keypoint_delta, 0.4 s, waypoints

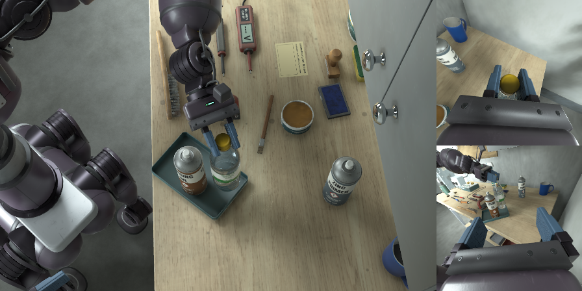R -287 912 113, 79 7 61, 62 -5 -79, 94. L -33 932 408, 35 43 -83, -92 0 -38, 30. Camera 1175, -4 91 40, 100 5 0

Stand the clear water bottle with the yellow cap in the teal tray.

R500500500 L498500501505500503491500497
